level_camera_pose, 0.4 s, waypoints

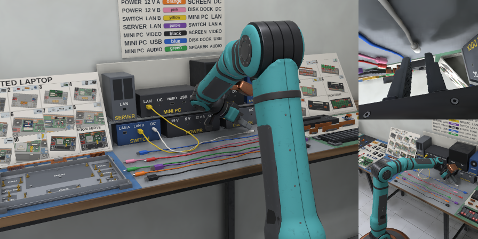R 247 380 1391, 75 58 31, -38 0 92, 20. Camera 415, -1 24 97, 100 4 0
R562595598575558531462500592020

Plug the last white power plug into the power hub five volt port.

R563600598577555533461500592020
